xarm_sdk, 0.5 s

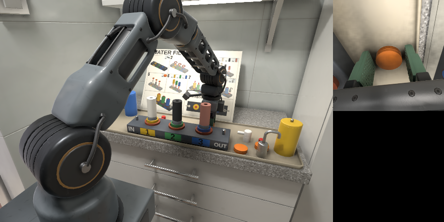R 543 -175 19, 0 0 -100, 100 0 0, 52. Camera -133 -261 364, 85 33 -40, 36 -93 -2
arm.set_servo_cartesian([543.0, -174.5, 19.3, 179.9, -0.1, 90.1])
arm.set_gripper_position(474)

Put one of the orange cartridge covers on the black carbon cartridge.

arm.set_servo_cartesian([543.0, -174.3, 19.0, 179.8, -0.1, 90.1])
arm.set_gripper_position(305)
